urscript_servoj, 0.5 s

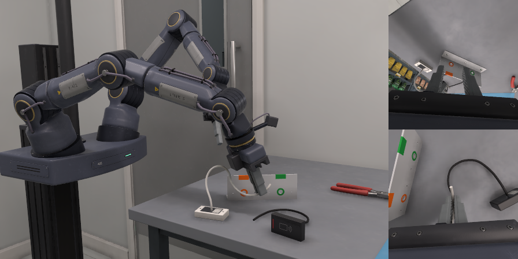R joints -6 75 -13 33 9 59 127, 740 -114 867, 24 28 -93, 77 -64 1, 4. L joints -1 38 11 98 -15 25 -19, 560 70 942, 34 -38 -86, 61 78 -10, 34. Torso joints 520. Camera 1070 -971 1158, -51 85 -15, 86 51 -3
servoj([-0.1001, 1.3109, -0.2190, 0.5675, 0.1586, 1.0301, 2.2168]) # right
rq_move(245) # right
servoj([-0.0136, 0.6712, 0.1956, 1.7027, -0.2622, 0.4331, -0.3334]) # left
rq_move(176) # left
set_torso([0.520])

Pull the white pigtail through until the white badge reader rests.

servoj([-0.1048, 1.3497, -0.1918, 0.4734, 0.0964, 1.2081, 1.9147]) # right
rq_move(255) # right
servoj([0.2363, 0.8076, 0.4115, 1.6755, -0.2830, 0.3207, -0.6399]) # left
